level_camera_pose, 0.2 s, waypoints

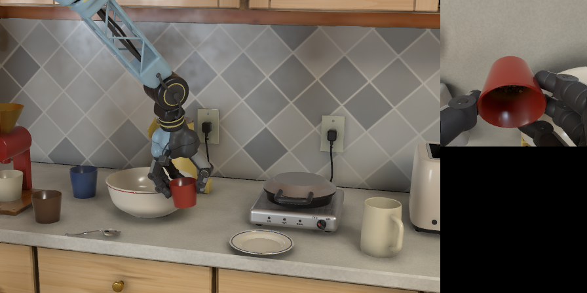R -88 478 1565, 12 93 34, -95 1 31, 57, tips 0 -44 176, 30 32 178, 0 37 178, -30 15 177. Camera 1512, 0 24 97, 100 -1 0
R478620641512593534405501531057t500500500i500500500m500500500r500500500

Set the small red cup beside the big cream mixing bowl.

R472625633506593535401500517042t500512498i500491498m500493499r500496498
